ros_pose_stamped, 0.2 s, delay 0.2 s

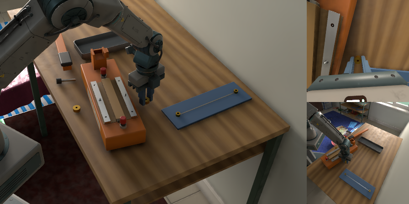R 507 -266 33, 1 0 -100, 96 -29 1, 21. Base. Camera -327 -757 909, 64 36 -68, 52 -86 4
pose: {position: {x: 0.5075, y: -0.2664, z: 0.0328}, orientation: {x: 0.802, y: 0.598, z: 0.003, w: 0.003}}
gripper: {position: 0.0213}
base: {forward: 0.0000, left: 0.0000, turn_left: 0.000}

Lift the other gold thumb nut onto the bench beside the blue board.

pose: {position: {x: 0.5069, y: -0.2658, z: 0.0165}, orientation: {x: 0.804, y: 0.594, z: 0.004, w: 0.003}}
gripper: {position: 0.0004}
